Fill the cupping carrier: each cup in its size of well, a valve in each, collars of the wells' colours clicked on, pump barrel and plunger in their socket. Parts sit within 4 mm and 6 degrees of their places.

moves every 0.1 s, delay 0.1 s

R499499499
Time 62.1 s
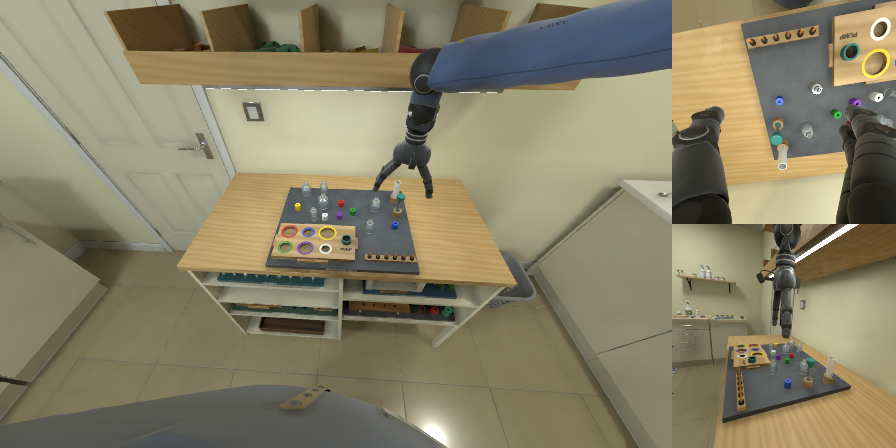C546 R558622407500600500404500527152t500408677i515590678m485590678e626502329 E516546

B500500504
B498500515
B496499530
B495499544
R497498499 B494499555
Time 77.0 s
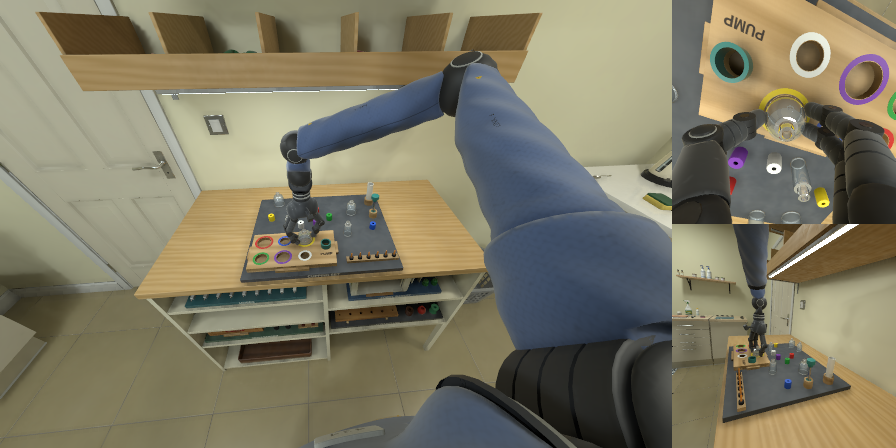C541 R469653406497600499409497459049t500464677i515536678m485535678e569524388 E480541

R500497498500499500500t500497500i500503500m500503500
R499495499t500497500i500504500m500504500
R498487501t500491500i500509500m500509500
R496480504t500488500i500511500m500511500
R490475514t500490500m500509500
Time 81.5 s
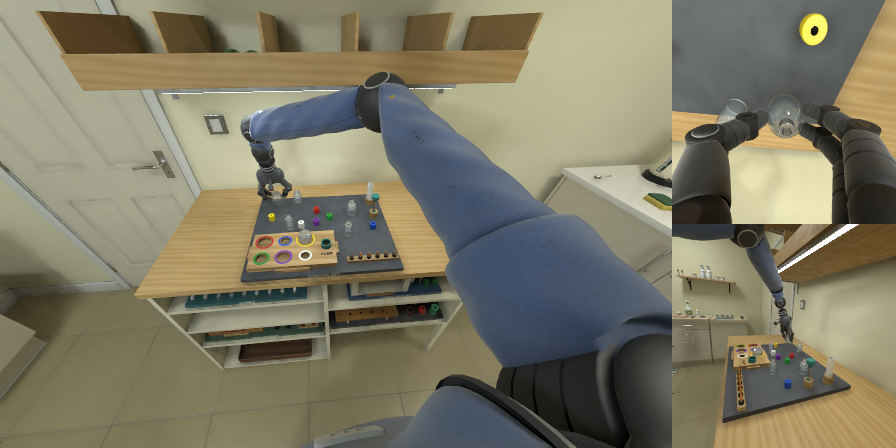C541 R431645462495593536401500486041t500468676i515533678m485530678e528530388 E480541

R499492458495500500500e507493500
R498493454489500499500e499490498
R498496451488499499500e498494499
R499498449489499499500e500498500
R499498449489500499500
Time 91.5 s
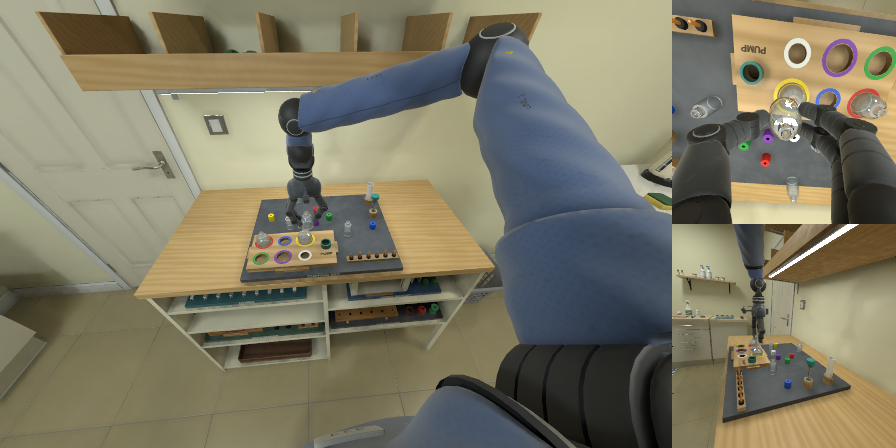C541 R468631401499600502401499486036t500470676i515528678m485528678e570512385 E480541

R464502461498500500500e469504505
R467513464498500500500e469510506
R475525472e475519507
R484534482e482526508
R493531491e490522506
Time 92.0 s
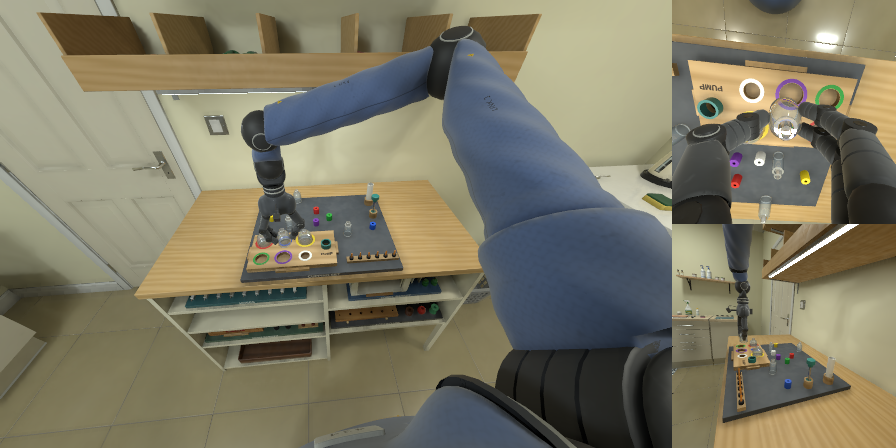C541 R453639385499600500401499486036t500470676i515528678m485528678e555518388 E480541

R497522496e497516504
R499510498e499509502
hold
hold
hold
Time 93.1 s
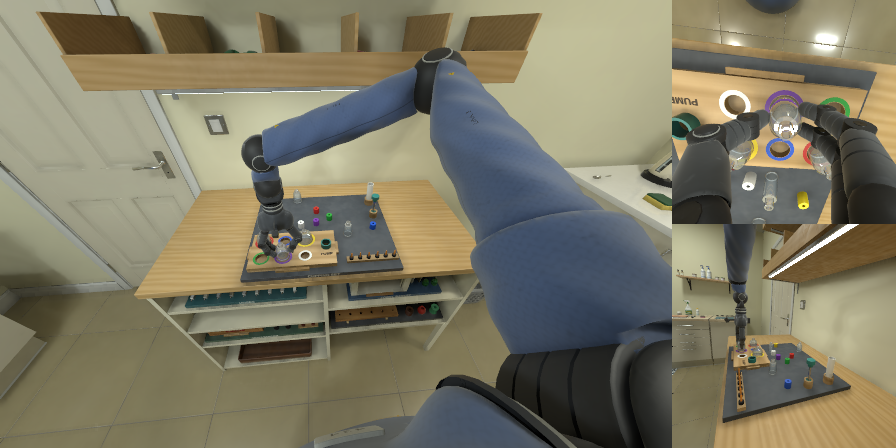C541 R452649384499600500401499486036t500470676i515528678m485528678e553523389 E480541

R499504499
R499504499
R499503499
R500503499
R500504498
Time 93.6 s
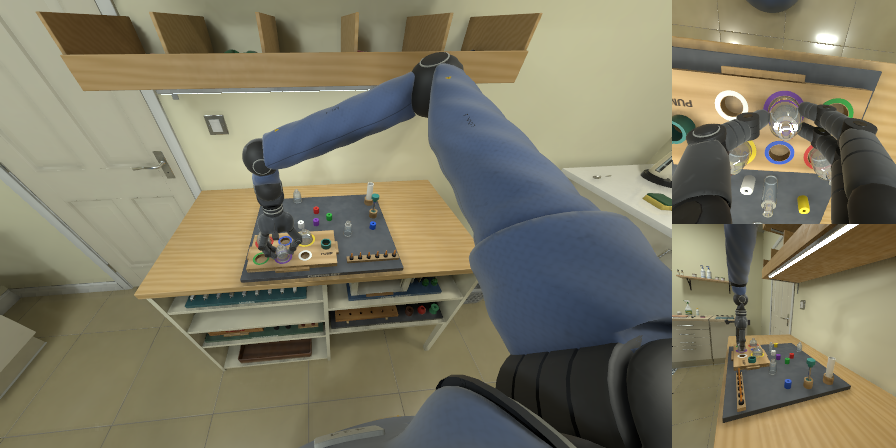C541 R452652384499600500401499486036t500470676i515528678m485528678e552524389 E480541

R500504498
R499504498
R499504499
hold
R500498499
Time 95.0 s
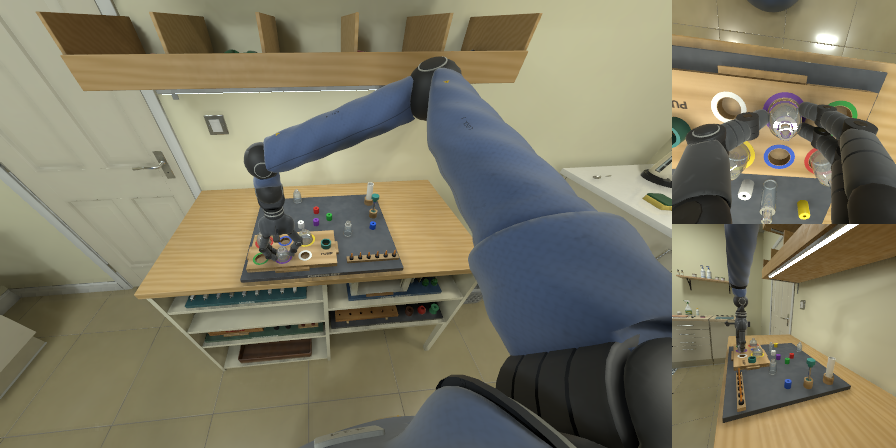C541 R452653384498600500401498485038t500468677i515529678m485529678e552526390 E480541

R500498498t500497500i500503500m500503500
R499495499t500495500i500507500m500506500
R499487500t500488500i500513500m500513500
R500478504t500490500
R500473516
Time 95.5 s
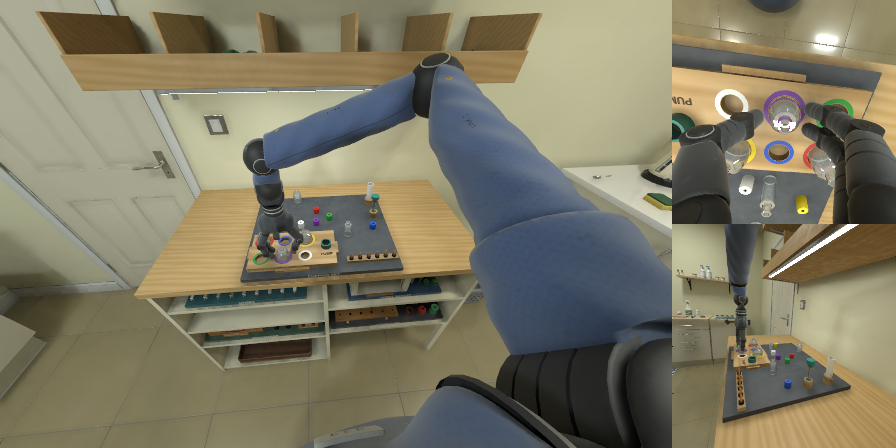C541 R452647386498600500401498484063t500456677i515542678m485542678e554523389 E480541

R499472528
R500479532503503501500e505489497
R500488532506506502500e506493498
R500492536509509503500e507497499
R500495542511511504500
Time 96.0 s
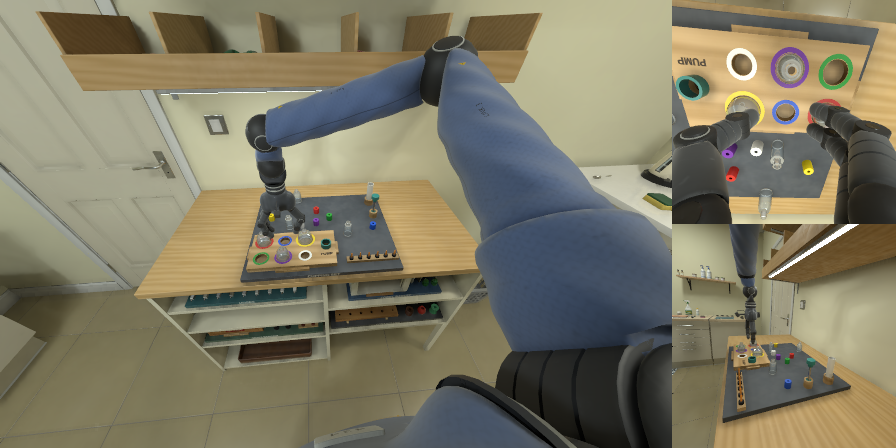C541 R452639403496600508400496492065t500455677i515543678m485543678e557517387 E480541

R500497546510510504500
R500499550510509503500
R500499552510509503500e499507502
R500499551509509503500e499504501
R500499551509509503500e497507502
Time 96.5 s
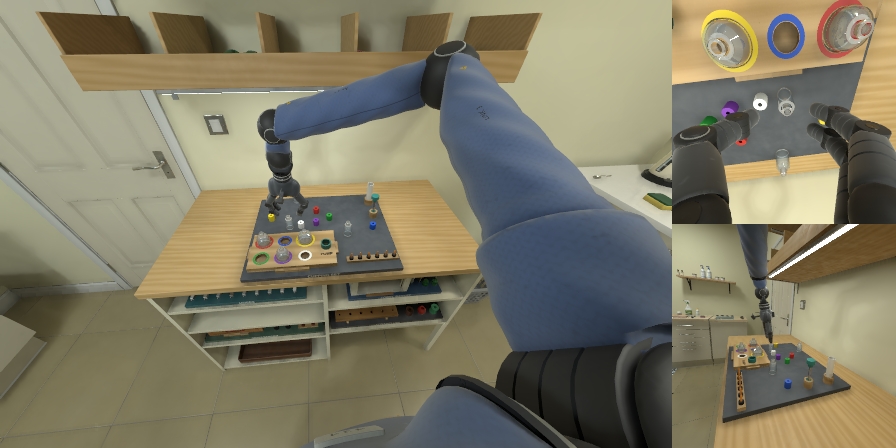C541 R452638432493597525401490509065t500455677i515543678m485543678e558520388 E480541

R499499551510509504500e495511503
R500499551511510504500e494511503
R500500549511510504500e493512503
R499500542512511504500e492512503
R499500536512511504500e491513503
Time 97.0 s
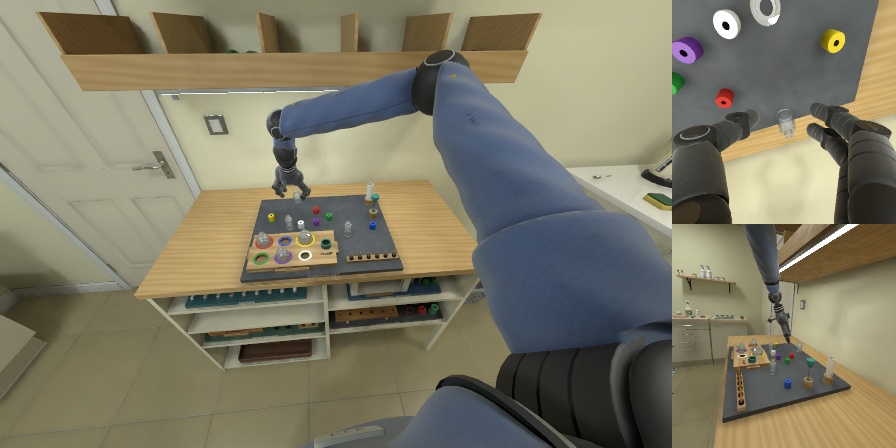C541 R452639460493590543405480525065t500455677i515543678m485543678e554524389 E480541

R499499534507507502500e490511502
R500501533500503501500e488512502
R499502527496501500500e485512502
R500504519495500500500e485511502
R499501509e491507501
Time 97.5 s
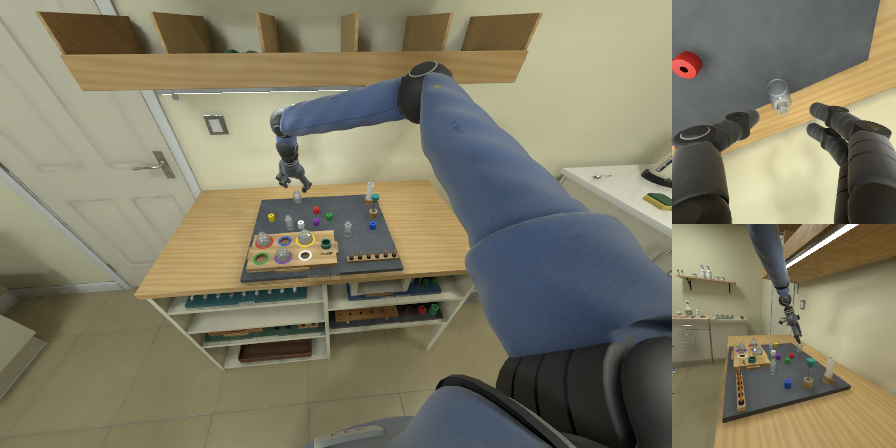C541 R452640476494590543408479532065t500455677i515543678m485543678e548528390 E480541

Re496506501
hold
hold
hold
hold
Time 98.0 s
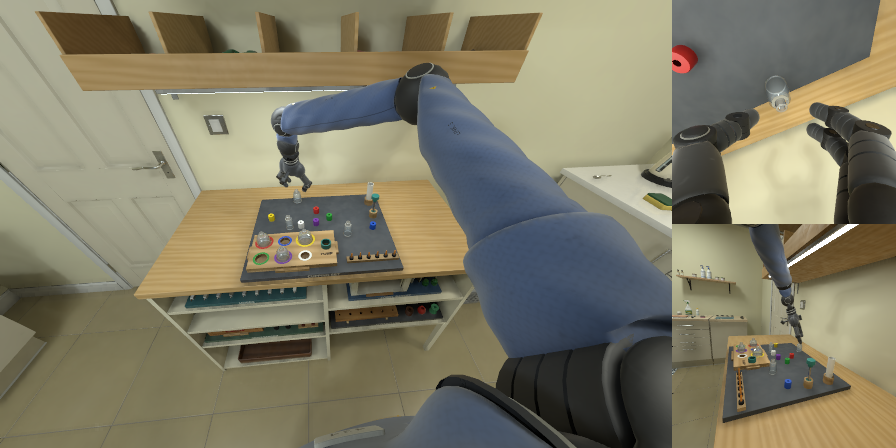C541 R452640477494590543408478532065t500455677i515543678m485543678e547529390 E480541

hold
hold
hold
R500506500493500499500t500505500i500495500m500495500
R500514501486500498500
R499519502483500498500t500505500i500495500m500495500
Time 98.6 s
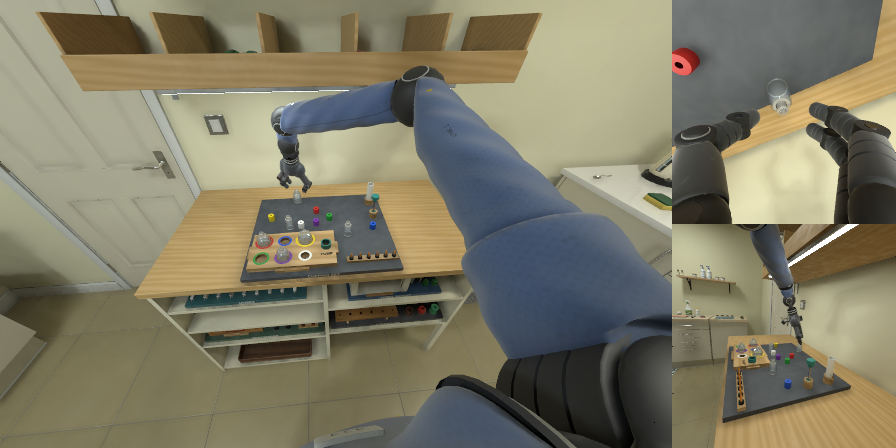C541 R452644477495594533407483534059t500459677i515540678m485540678e542532390 E480541

R499519502482500498500t500505500i500495500m500495500
R500519501482500498500t500505500i500495500m500495500
R500515500484500498500t500505500i500495500m500495500e434528490
R499510499489500498500t500505500i500495500m500495500e442521489
R498503498494500499500t500505500i500495500m500495500e457518490
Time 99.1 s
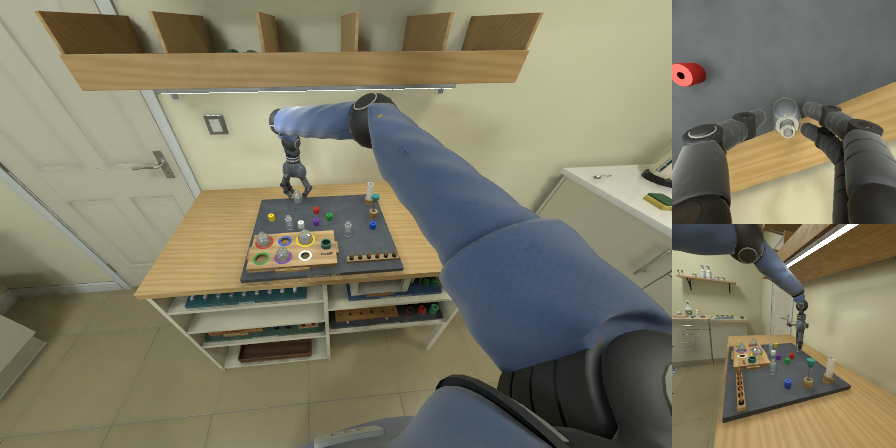C541 R452654478498600503407497537044t500466677i515533678m485533678e517543387 E480541

Rt500505500i500495500m500495500
Rt500505500i500495500m500495500
Rt500505500i500495500m500495500
Rt500505500i500495500m500495500
R500494496505500500500t500500499i500495500m500500499
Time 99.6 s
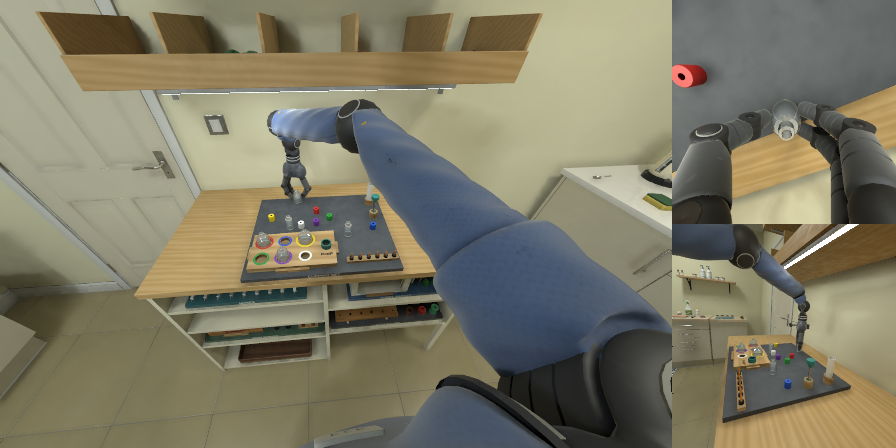C541 R452654478499600501407498537032t500472677i515526678m485527678e513544386 E480541

R500488495511500500500t500503499i500498499m500498499
R502482493516500501500t500508497i500495498m500495498e553487510
R499482490518500502500t500513496i500493497m500491498e552489507
R497482487518500503500t500509498i500494499m500494499e545486503
R495484482517500502500i500494498m500494499
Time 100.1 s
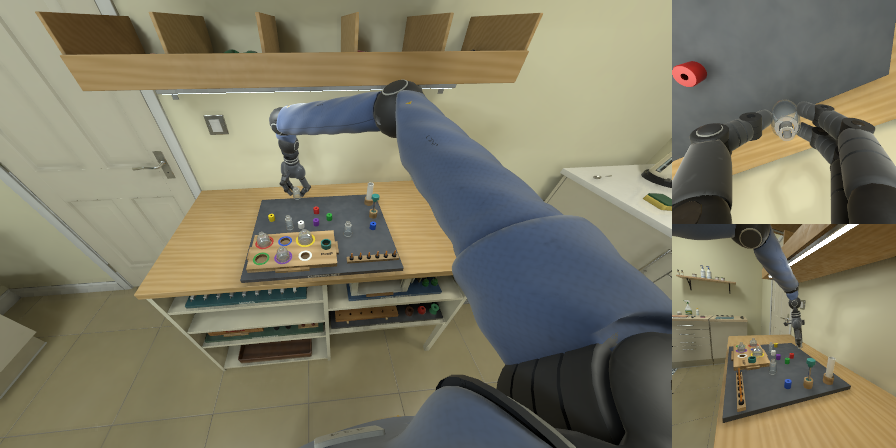C541 R452646474496595532407485534030t500474676i515526678m485527678e540534390 E480541

R494483477517500502500
R493485470515500502500
R492485462504500501500
R490487455493500499500e497491498
R489489452489500499500t500509497i500493498m500493498e493490498
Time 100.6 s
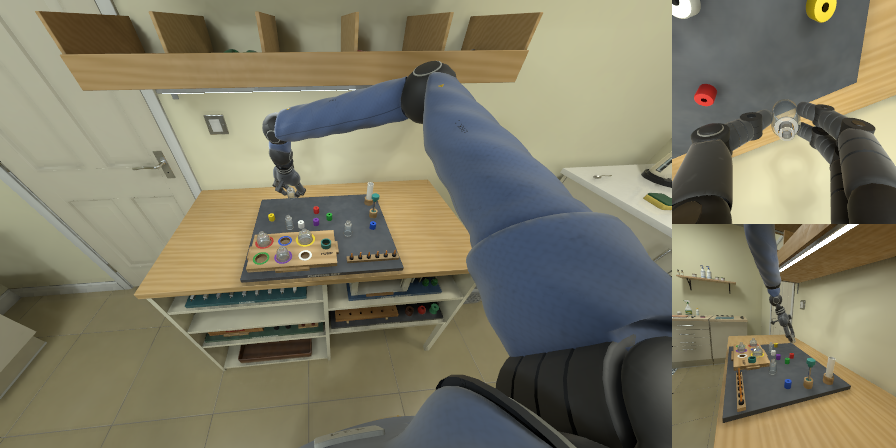C541 R448639457494590543408479532030t500474677i515525678m485526678e550526389 E480541

R488491450489500499500t500510497i500492498m500492498
R488492448490500498500t500511496i500491497m500491497
R489493447490500498500
R488493447490500499500e488488497
R488493448490500499500e485479494
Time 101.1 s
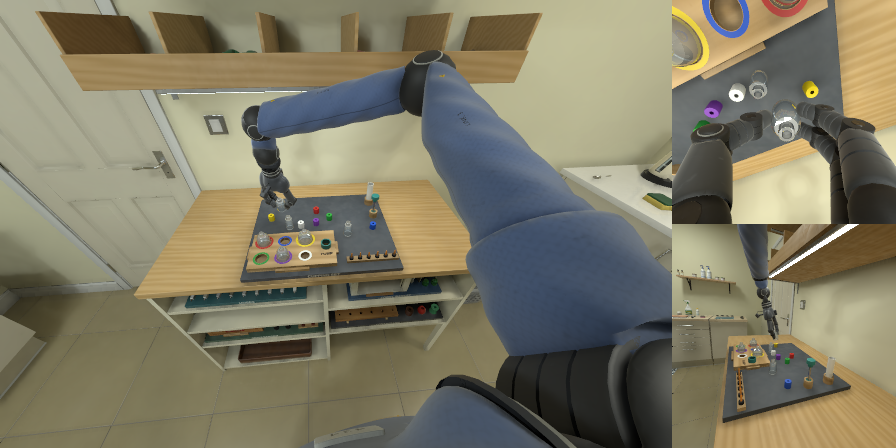C541 R442636429496596527407486535029t500474676i515525678m485526678e547521388 E480541

R487492448490500498500e485484495
R488493447490500498500e484483494
R488494448489500499500e484484494
R488496448488500499500e488497498
R489502450488500499500e488508501
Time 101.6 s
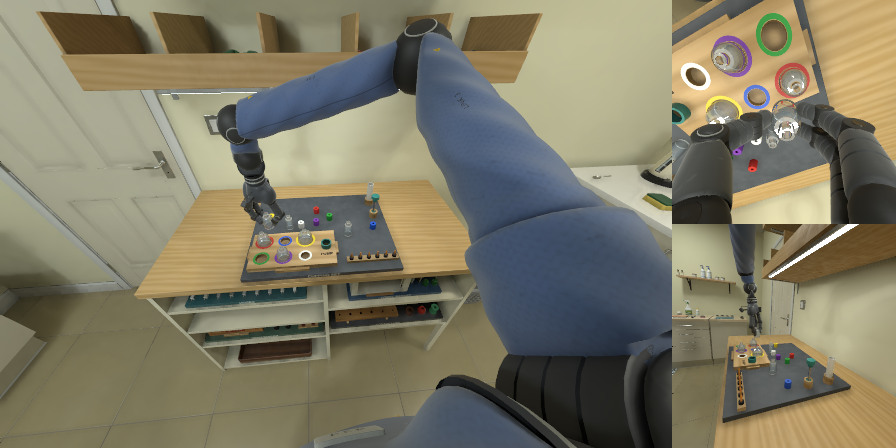C541 R436633398498600509407495537029t500474676i515525678m485526678e540512385 E480541

R490509455489500499500e488514503
R490520461493500499500e487518504
R492529469
R495529480
R498520492
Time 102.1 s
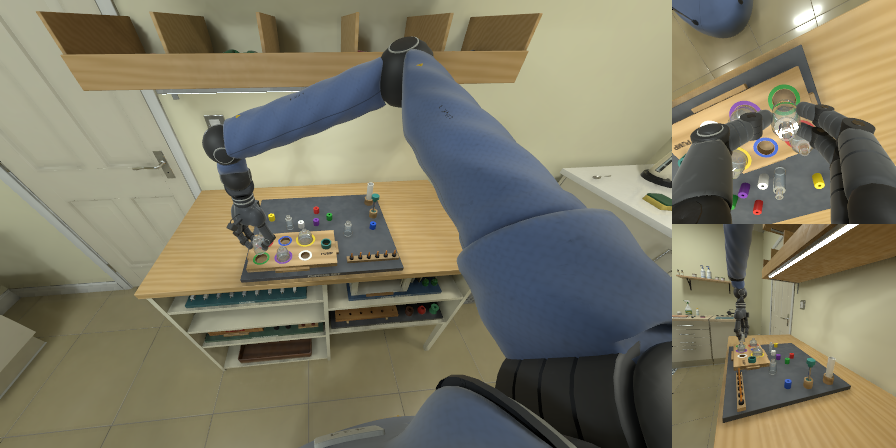C541 R432645382499600501407499537029t500474676i515525678m485526678e534520387 E480541

R500510498
R500502499
hold
hold
hold
R500499499
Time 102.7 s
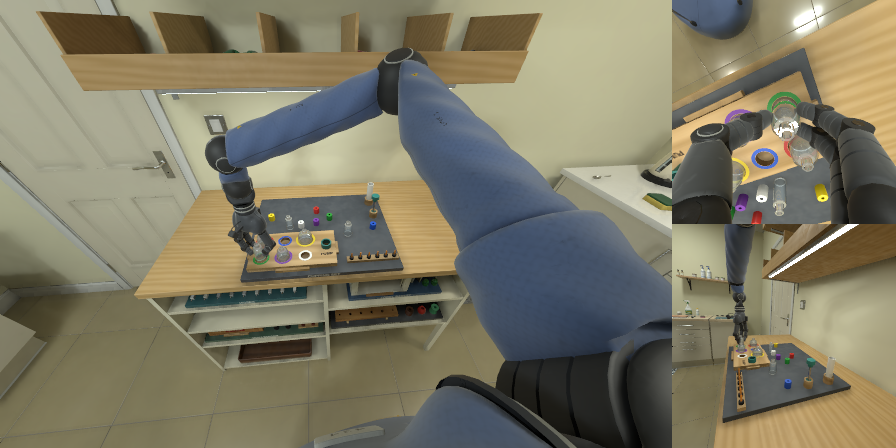C541 R432647382499600500407499537029t500474676i515525678m485526678e534522387 E480541

R500501499
R500503499
R499504499
R499504498
R499504498
R500504499
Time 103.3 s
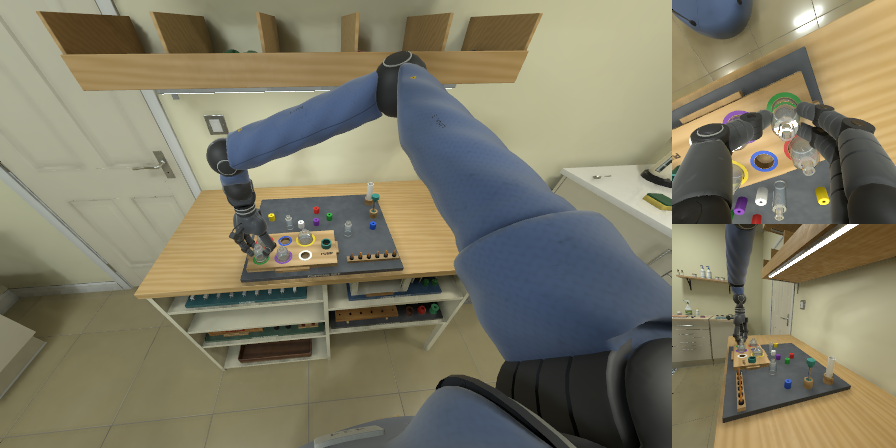C541 R432650382499600500407499537029t500474676i515525678m485526678e533524388 E480541

R500503499
R499503499
R499503498
R499504498e497502500
R499504499
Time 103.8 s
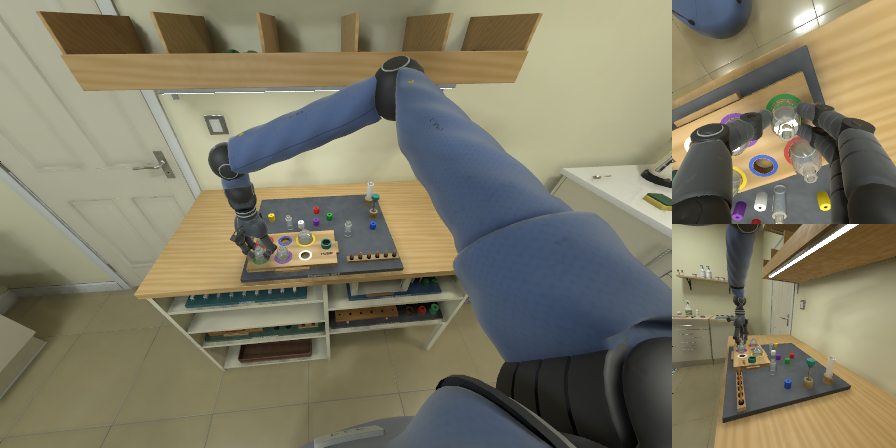C541 R432652382499600500407499537029t500474676i515525678m485526678e533525388 E480541

R500503499
R500499499
hold
hold
hold
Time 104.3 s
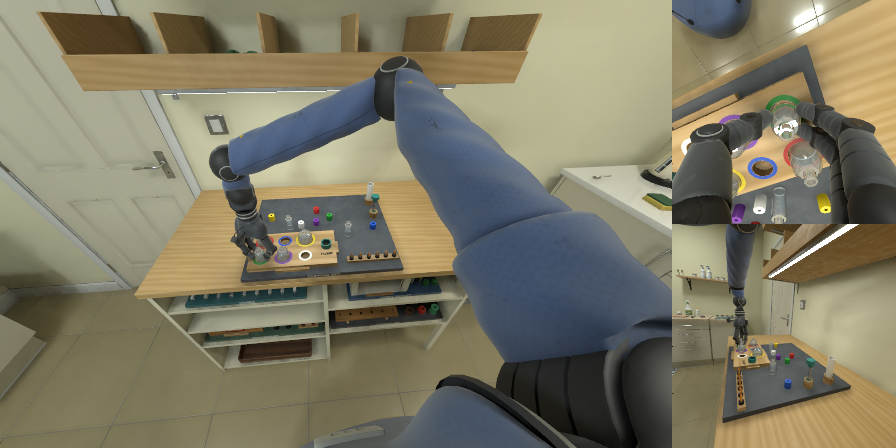C541 R432653382499600500407499537029t500474676i515525677m485526677e532526388 E480541

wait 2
R500499498t500510497i500493498m500492498
Rt500505498i500497499m500497499
R500499499500499500500t500499500i500501500m500501500
Rt500498500i500502500m500502500
R499497499t500497500i500503500m500503500
R499495499500499500500t500496500i500504500m500504500
